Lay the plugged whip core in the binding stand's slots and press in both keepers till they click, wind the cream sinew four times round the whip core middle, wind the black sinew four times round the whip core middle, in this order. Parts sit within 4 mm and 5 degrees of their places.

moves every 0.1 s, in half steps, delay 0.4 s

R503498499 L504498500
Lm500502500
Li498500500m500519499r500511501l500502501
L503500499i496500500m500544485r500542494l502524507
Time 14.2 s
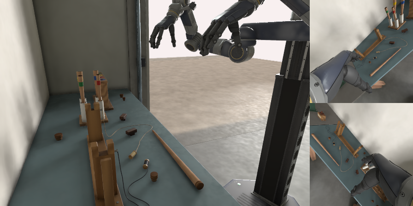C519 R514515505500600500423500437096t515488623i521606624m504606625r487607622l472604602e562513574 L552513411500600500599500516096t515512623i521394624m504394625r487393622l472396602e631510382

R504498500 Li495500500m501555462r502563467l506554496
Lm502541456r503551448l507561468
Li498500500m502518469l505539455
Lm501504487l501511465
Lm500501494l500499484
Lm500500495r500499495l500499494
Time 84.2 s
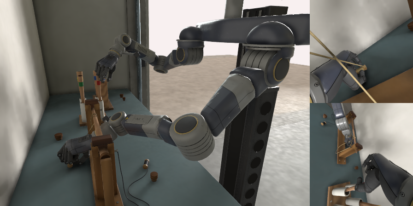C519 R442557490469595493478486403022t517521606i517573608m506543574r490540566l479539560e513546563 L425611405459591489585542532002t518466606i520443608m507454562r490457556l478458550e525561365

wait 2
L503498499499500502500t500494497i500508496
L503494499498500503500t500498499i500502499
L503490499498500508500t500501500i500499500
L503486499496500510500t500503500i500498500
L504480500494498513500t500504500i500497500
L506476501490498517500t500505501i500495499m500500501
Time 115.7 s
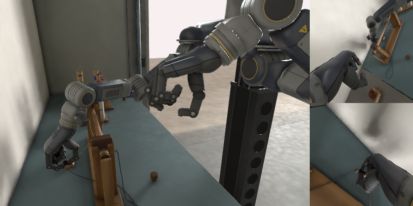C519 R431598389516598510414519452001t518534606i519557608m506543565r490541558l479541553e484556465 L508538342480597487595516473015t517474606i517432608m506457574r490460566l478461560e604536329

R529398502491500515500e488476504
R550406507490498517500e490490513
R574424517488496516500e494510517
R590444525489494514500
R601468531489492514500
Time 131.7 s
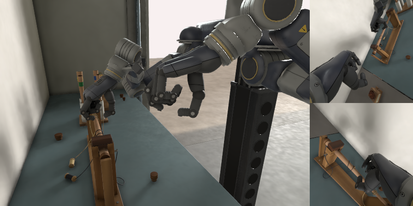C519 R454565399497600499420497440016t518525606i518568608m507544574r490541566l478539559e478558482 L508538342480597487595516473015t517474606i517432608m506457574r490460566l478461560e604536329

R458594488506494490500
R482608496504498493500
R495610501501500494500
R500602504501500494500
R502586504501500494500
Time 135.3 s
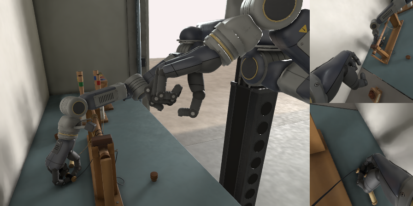C519 R433613388520597513444522420001t518534606i518557608m507544564r490541557l479541552e483556466 L508538342480597487595516473015t517474606i517432608m506457574r490460566l478461560e604536329

R496402500498514511500
R497392501495516511500e481466507
R501390503495516511500e481462507
R504388505494518510500e484462504
R511390505491518511500
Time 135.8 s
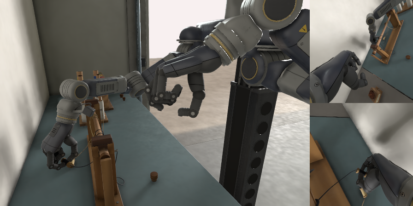C519 R431596388514598511436518425002t518534606i518557608m507545563r490543556l478542551e480553468 L508538342480597487595516473015t517474606i517432608m506457574r490460566l478461560e604536329

R527396510490518513500
R546404517487516513500
R569422526487512513500
R587446534487508513500e496516530
R598468539488504512500
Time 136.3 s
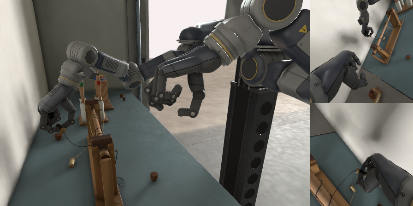C519 R432566388504600503423505436002t518534606i518557608m507545563r490543556l478542551e476545471 L508538342480597487595516473015t517474606i517432608m506457574r490460566l478461560e604536329

R604484540489502510500
R606500541491500511500
R604512540491500511500e511538516
R600532540492502509500e515542518
R592550538492504509500e522552518
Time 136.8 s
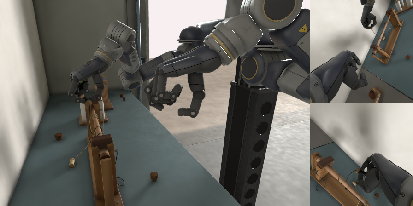C519 R453550395491599491418487444002t518534606i518557608m507545563r490543556l478542551e474547478 L508538342480597487595516473015t517474606i517432608m506457574r490460566l478461560e604536329

R575572534491506511500e529562525
R558590528493510512500e536568534
R536602522495512509500e540564541
R517606515496512507500t499507497i502490494e541558548
R501608510498514508500e539550547
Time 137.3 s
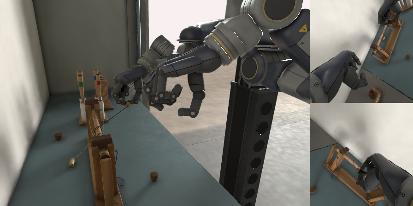C519 R479557405480596481419473448002t518534606i518557608m507545563r490543556l478542551e478559483 L508538342480597487595516473015t517474606i517432608m506457574r490460566l478461560e604536329

R486604503496514510500e537538544
R464596494495512511500e526526537
R443582486494512513500e513514524
R423556476494510513500e498500508
R408532470495506511500e487488494
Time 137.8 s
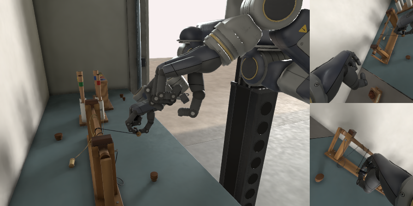C519 R484586409469593480416463460002t518534606i518557608m507545563r490543556l478542551e489576494 L508538342480597487595516473015t517474606i517432608m506457574r490460566l478461560e604536329

R400516467495504511500e480480487
R399506466494504510500e477476481
R400500464494502510500e475476475
R402500466495500509500e477474472
R409502468497500505500e481474470
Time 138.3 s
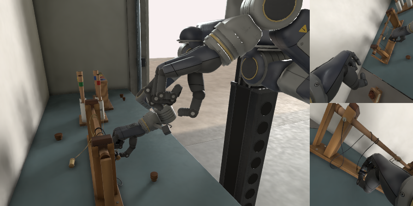C519 R464603403457588479418452469002t517534606i518557608m507545563r490543556l478542551e491578499 L508538342480597487595516473015t517474606i517432608m506457574r490460566l478461560e604536329

R423504472e485476467
R444512480501500494500e487480471
R463522487504500486500e489484477
R479524492506498483500
R490520496505498484500
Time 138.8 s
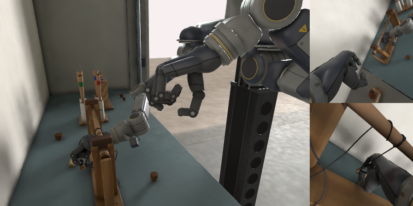C519 R437605393450584477421445472002t517534606i518557608m507545563r490543556l478542551e486572493 L508538342480597487595516473015t517474606i517432608m506457574r490460566l478461560e604536329

R497510501504498490500
R501502503
hold
hold
hold
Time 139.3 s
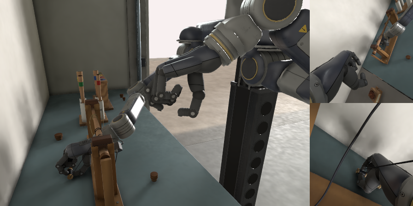C519 R430611390461590481415457469002t517534606i518557608m507545563r490543556l478542551e483568487 L508538342480597487595516473015t517474606i517432608m506457574r490460566l478461560e604536329

hold
hold
hold
hold
hold
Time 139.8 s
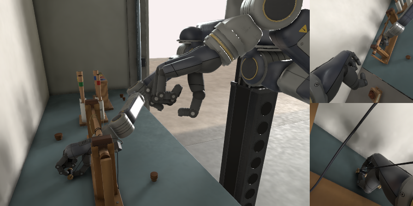C519 R430611390462591481415458468002t517534606i518557608m507545563r490543556l478542551e483568487 L508538342480597487595516473015t517474606i517432608m506457574r490460566l478461560e604536329

hold
hold
hold
hold
hold
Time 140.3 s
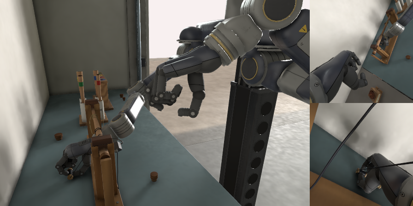C519 R430611390462591481415458468002t517534606i518557608m507545563r490543556l478542551e483568487 L508538342480597487595516473015t517474606i517432608m506457574r490460566l478461560e604536329

hold
hold
hold
hold
R501498503t500505498i502492496
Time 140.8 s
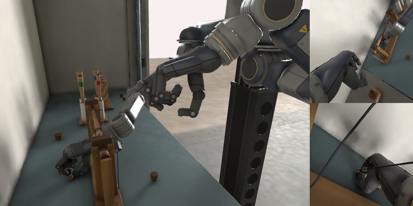C519 R430611390462591481415458468002t517534606i518557608m507545563r490543556l478542551e483568487 L508538342480597487595516473015t517474606i517432608m506457574r490460566l478461560e604536329

R501494503498502503500t500501500i500498499
R501488503496502507500t500499500i500501500
R502484501496500510500t500498500i499502500
R502482501496500514500t500496500i500503500
R505478503496502518500t500495500i499505499m500500501r500500501
R517472510498504522500t500493501i499509499m500499505r500498503l500500503
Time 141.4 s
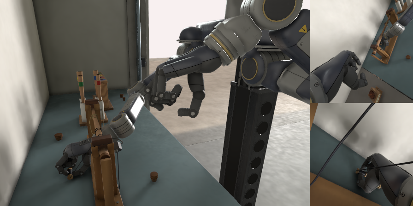C519 R430610390460590481416456469003t517534607i519558609m507545563r490543556l478542551e483568487 L508538342480597487595516473015t517474606i517432608m506457574r490460566l478461560e604536329

R536466517499504521500t500496500m500498507r500498506l501498505
R562472529500502507500m500498508r500500504l500499503e506512525
R583484537503500495500i500501500m499500506r500500502l501498504e509514531
R593490540507500485500r500500502e514518527
R597490541508500479500m500501502l501499503e515518521
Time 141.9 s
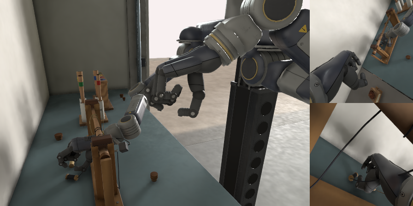C519 R432604391446582479423443472014t517526607i517566608m507544566r490541558l478542553e484570488 L508538342480597487595516473015t517474606i517432608m506457574r490460566l478461560e604536329

R596484538510498476500r500500502l500500502e513514513
R593474536511496474500m500500501r500500502l500500502e507508504
R577448528511492474500r500500502e493492493
R557422518514486473500e478474482
R531404507513482475500r500499501e467456470
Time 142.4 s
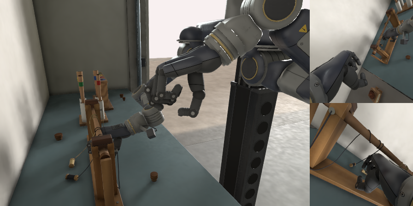C519 R456600401454587483418451470015t517526607i517568608m506544573r490541563l479539558e487574496 L508538342480597487595516473015t517474606i517432608m506457574r490460566l478461560e604536329

R508398498512478477500r500499501e459444468
R480404487513474480500
R456416480514472481500
R431438472513472482500
R412462467510474483500
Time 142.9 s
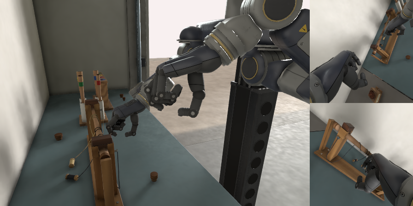C519 R472581406477597489414475456015t517526607i517568608m506544574r490540565l478539560e484570493 L508538342480597487595516473015t517474606i517432608m506457574r490460566l478461560e604536329

R402486466511474486500
R400502464510476487500e486452473
R404524465510478487500
R411546469510480487500
R432574477509486489500
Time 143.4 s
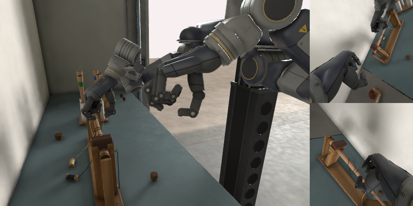C519 R455565399496600499425496433015t517526607i517568608m506544574r490540566l479539560e475554486 L508538342480597487595516473015t517474606i517432608m506457574r490460566l478461560e604536329

R455594486506490490500
R479608496505496491500
R495612501504500493500
R501604503503500495500
R502588504503500495500
